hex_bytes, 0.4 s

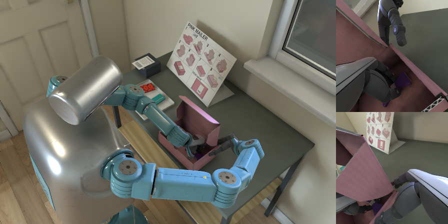R 205 1093 778, -78 62 9, 37 35 86, 89, tips 15 -5 124, 21 98 126, 4 99 125. L 126 1154 795, 0 100 0, -77 0 -64, 16, tips 15 -30 124, 21 -62 125, 4 -61 126. Base. Camera 1173, 0 74 67, 100 0 0

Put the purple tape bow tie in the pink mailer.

80080080080080080011C800800800800800800800800800800800800800800800CC77FE88E8248037B78137FE7B6814800800800
